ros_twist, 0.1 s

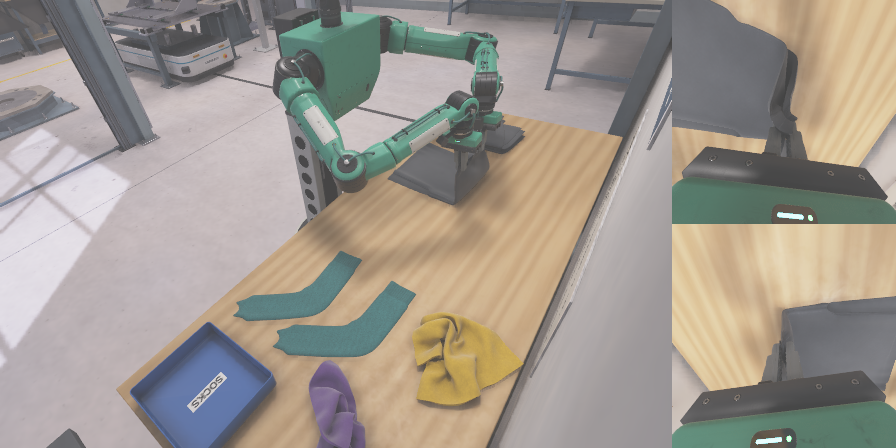R 609 -67 954, 8 8 -99, -100 1 -8, 7. L 609 67 956, 9 -8 -99, 100 -1 10, 8. Base. Camera 990 -1056 1646, -53 53 -67, 77 63 -10

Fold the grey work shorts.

right_twist: {linear: {x: -0.129, y: 0.003, z: 0.108}, angular: {x: 0.01, y: -0.14, z: 0.00}}
right_gripper: {position: 0.004}
left_twist: {linear: {x: -0.126, y: 0.002, z: 0.107}, angular: {x: 0.00, y: -0.10, z: -0.01}}
left_gripper: {position: 0.007}
cmd_vel: {linear: {x: 0.000, y: 0.000}, angular: {z: 0.00}}
